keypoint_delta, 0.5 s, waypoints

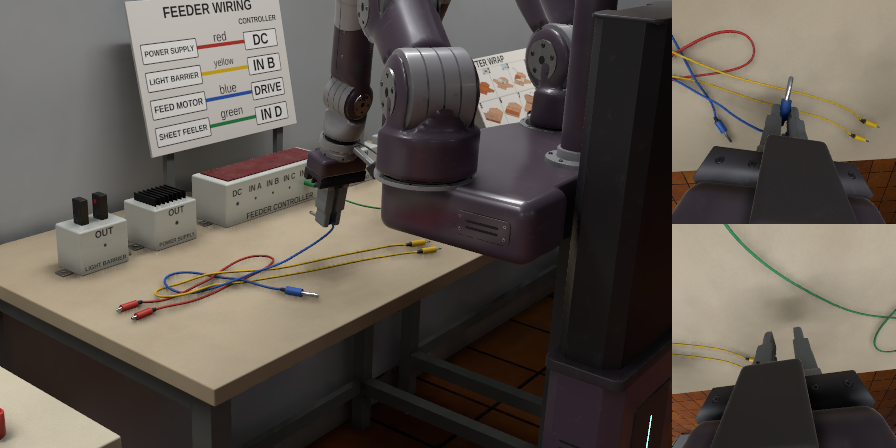R 144 509 1779, -1 100 0, 63 1 77, 28. L -2 522 1526, -13 98 16, 81 1 59, 13. Base. Camera 613, 1 33 94, 100 -2 0

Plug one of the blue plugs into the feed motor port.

R500500500501501500501501500 L515495515482501487509502495 B500500500
